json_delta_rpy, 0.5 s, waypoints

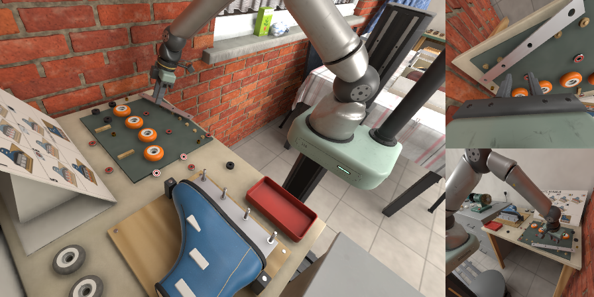R 368 -535 63, 30 -11 -95, 35 94 0, 34. Base. Camera 761 102 526, -59 -43 -69, -69 71 14

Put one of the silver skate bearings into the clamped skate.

{"arm": {"position": {"x": 47.2, "y": 1.6, "z": -3.2}, "rotation": {"roll": 6.3, "pitch": 16.4, "yaw": -9.1}}, "base": {"forward": 0.0, "left": 0.2, "turn_left": 0.0}}
